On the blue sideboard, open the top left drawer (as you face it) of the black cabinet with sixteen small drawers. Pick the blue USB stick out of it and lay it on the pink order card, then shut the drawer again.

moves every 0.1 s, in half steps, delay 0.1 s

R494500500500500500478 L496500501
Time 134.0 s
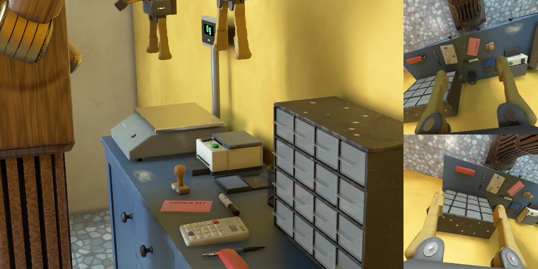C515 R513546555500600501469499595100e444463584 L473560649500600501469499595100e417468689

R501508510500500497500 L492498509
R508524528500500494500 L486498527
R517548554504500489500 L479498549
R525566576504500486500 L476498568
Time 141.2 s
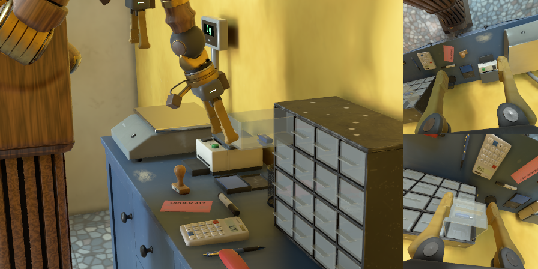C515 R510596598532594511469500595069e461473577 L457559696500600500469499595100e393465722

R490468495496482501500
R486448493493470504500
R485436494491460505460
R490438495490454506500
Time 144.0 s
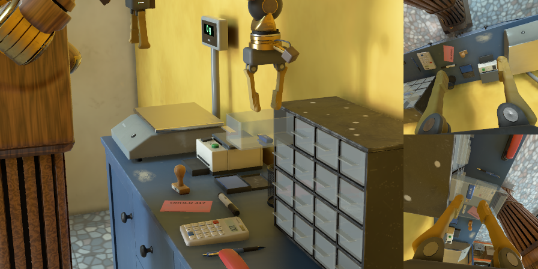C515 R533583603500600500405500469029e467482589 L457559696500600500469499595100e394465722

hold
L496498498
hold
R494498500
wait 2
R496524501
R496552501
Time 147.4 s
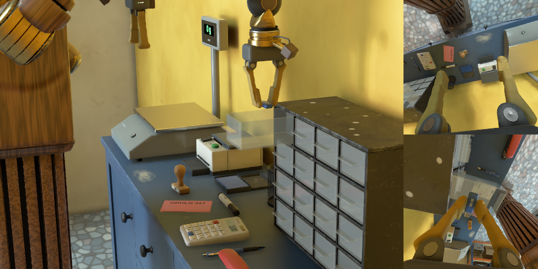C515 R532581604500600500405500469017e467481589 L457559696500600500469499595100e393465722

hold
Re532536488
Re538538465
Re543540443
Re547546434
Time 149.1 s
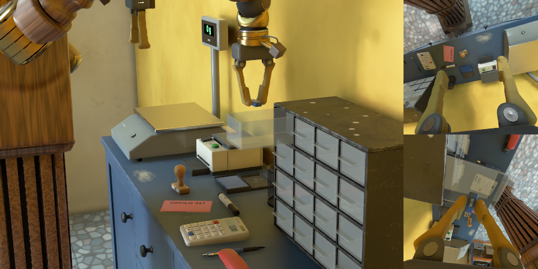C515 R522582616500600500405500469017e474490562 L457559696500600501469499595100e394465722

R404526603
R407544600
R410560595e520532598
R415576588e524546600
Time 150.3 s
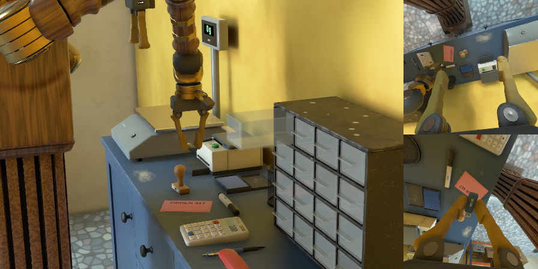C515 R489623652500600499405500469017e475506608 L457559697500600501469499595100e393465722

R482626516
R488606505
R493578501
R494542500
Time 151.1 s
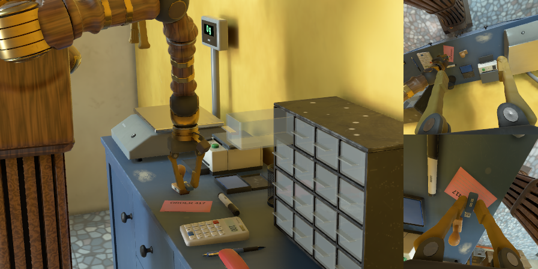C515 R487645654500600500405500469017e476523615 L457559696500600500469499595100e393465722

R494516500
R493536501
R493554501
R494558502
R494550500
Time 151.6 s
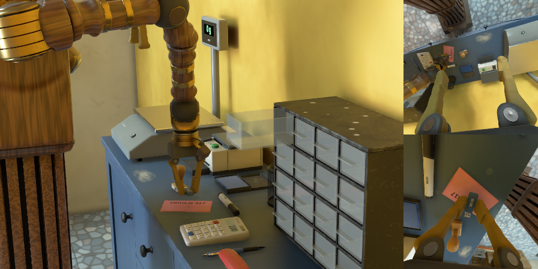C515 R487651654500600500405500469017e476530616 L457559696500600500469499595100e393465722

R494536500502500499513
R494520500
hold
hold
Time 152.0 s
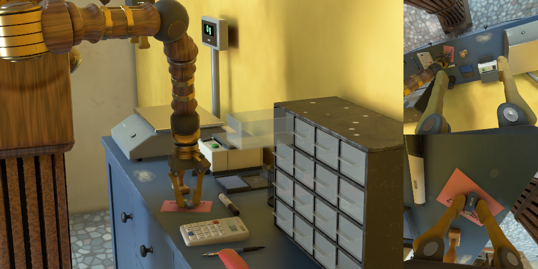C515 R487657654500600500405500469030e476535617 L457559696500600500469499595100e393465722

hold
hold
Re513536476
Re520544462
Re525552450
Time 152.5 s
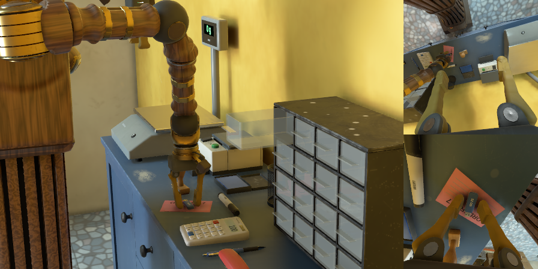C515 R487657654500600500405500469030e477535616 L457559696500600500469500595100e393465722

Re526556444
R496486498e524546448
R497462497e521516456
R496426495
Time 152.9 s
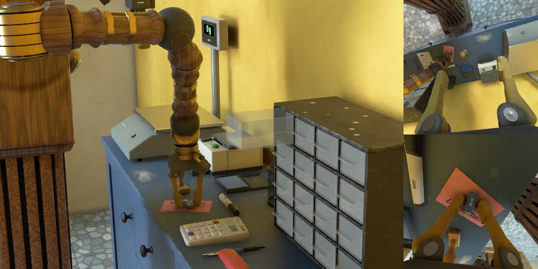C515 R487655654500600500405500469030e480538609 L457559696500600500469500595100e393465722

R495390491502500496500
R489372478500500494500
R484370456502500493500e505394451
R476380428502500490500e501394439
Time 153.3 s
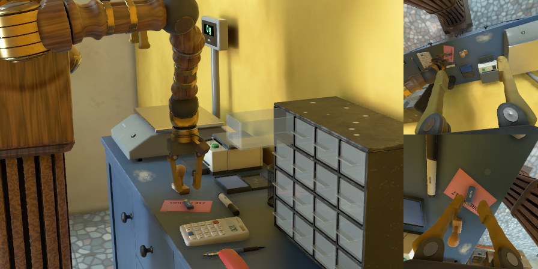C515 R487640652502600501405502469030e481520604 L457559696500600500469500595100e393465722

R468400401504500489500e496398430
R466416382504500486500e490406427
R468428370504500486500e488418418
R477430368502500487500e493434396
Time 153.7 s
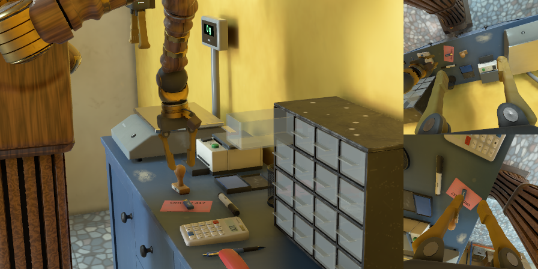C515 R483623637508600503405509469030e478500594 L457559696500600500469500595100e393465722

R491430366502500487500e492444376
R507430369502502487500
R525430372502502487500
R539430375502502487500
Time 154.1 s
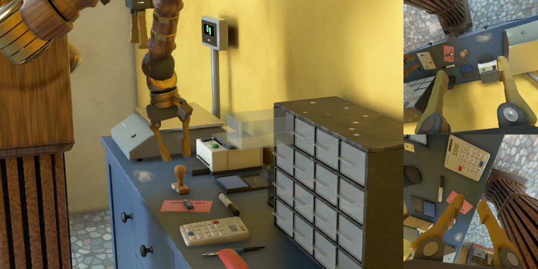C515 R484611616516599506406517470030e475489571 L457559696500600500469500595100e394465722

R551430381501500489500
R564438399501500489500
R581450429e468470477
R594466465499502493500
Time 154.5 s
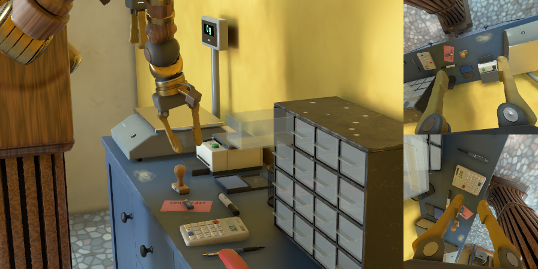C515 R493600599522597508408523470030e464480555 L457559696500600500469500595100e394465722

R600480497
R599492518499500496500
R596496526
R594498528
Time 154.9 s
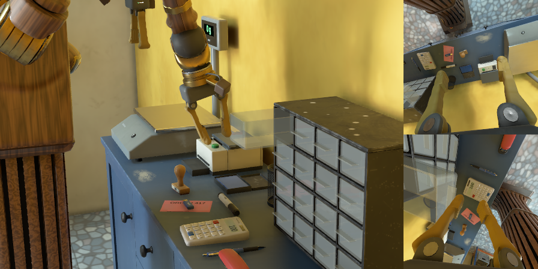C515 R512597599524597508408525470030e466481558 L457559697500600500469500595100e393465722

R593498529
R590500529
R580498527
R561498519
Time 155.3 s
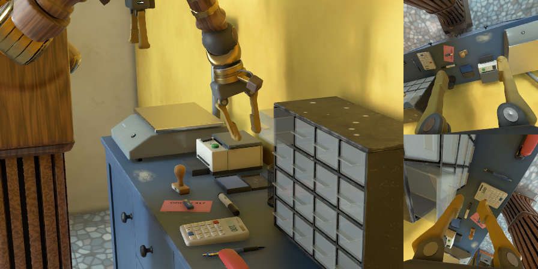C515 R528597603524597508408525470030e473489558 L457559696500600500469500595100e393465722

R535498510
hold
hold
hold
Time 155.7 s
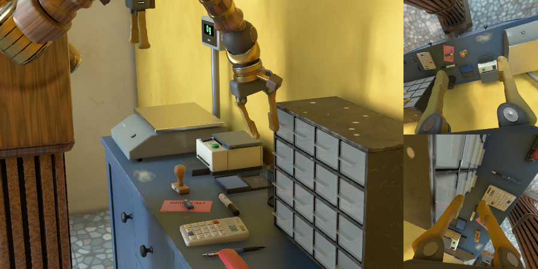C515 R533597605524597508408526470030e475492558 L457559696500600500469499595100e393465722

hold
R476494494
R454488486500500500540
R427472478500500500540
R410458471500500500540
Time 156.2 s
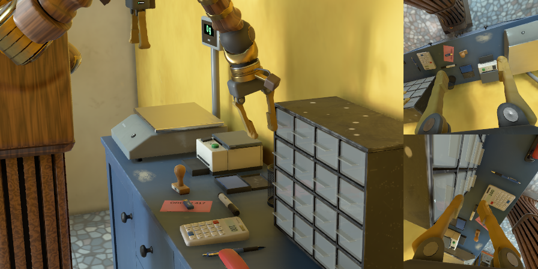C515 R529596604524597508408526470043e472488557 L458559696500600500469499595100e393465722

R405442471499500498527
R407434471
R421438475
R439450481
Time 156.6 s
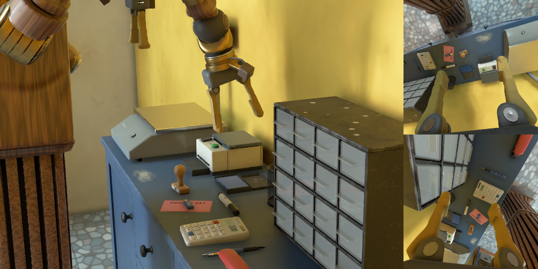C515 R513585599525596508408527470079e461477552 L457559696500600500469499595100e394465722

R461470488
hold
R490494498
R496498498500500500500
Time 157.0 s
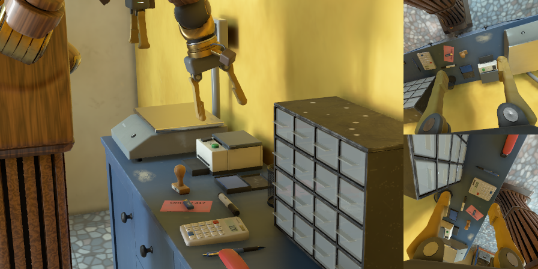C515 R509582597525597508408526470079e456474550 L457559696500600500469499595100e394465722

R496498498
hold
hold
hold
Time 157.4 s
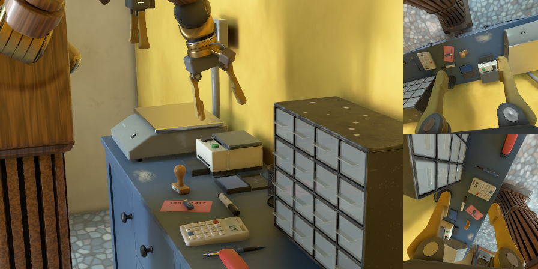C515 R509582597525597508408526470079e456474549 L457559696500600500469499595100e393465722

hold
hold
hold
hold
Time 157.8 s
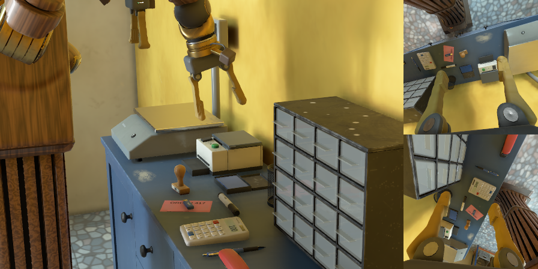C515 R509582597525597508408526470079e456474549 L457559696500600500469499595100e393465722

hold
hold
hold
hold
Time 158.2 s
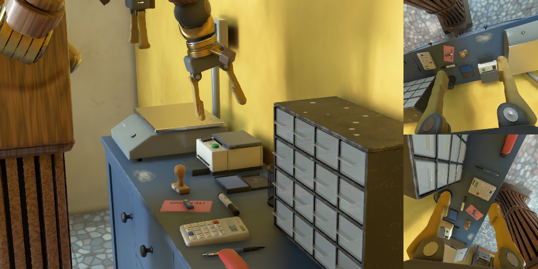C515 R509582597525597508408526470079e456474549 L457559696500600500469499595100e393465722

done
